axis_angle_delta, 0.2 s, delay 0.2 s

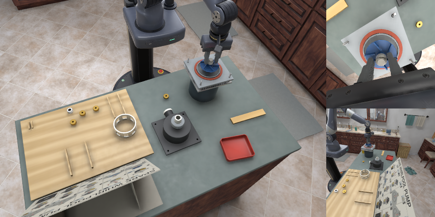R 505 130 1062, 0 0 -100, -19 -98 0, 34. Base. Camera 1113 -317 1782, -51 21 -83, 33 94 3

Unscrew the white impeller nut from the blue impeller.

position: 0.0 0.0 0.0; rotation: 0.00 -0.01 -1.00 56.1
base: 0.0 0.0 0.0
